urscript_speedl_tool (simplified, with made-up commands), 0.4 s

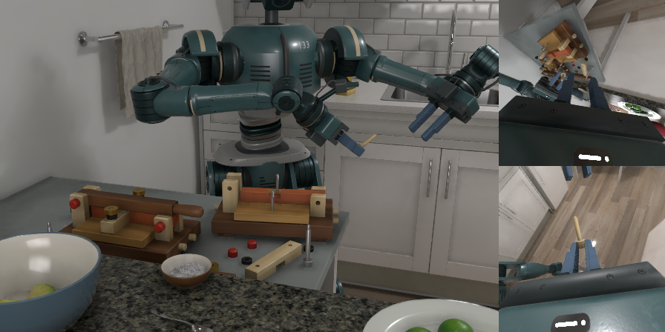R 233 347 1176, 75 63 20, 24 2 -97, 13. L 378 312 1191, -70 70 -17, 51 31 -81, 28. Base. Camera 543, 0 31 95, 100 1 0

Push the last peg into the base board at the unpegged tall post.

right: speedl(in_tool([-0.157, -0.073, -0.157, -0.06, -0.35, 0.19]), a=5)
right: rq_move(255)
left: speedl(in_tool([-0.009, -0.010, 0.111, 0.02, 0.23, 0.39]), a=5)
left: rq_move(190)
set_base([0.000, 0.000, 0.000])
